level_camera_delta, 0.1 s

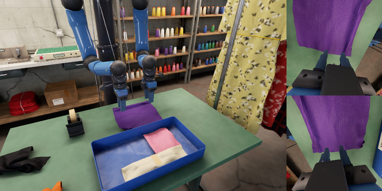R -122 478 727, 0 100 1, 42 1 -91, 34. L 30 479 818, 0 100 1, -42 -1 91, 42. Base. Camera 548, 0 49 87, 100 1 0

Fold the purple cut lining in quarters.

R500499501500500500500 L500499501500500500500 B500500500
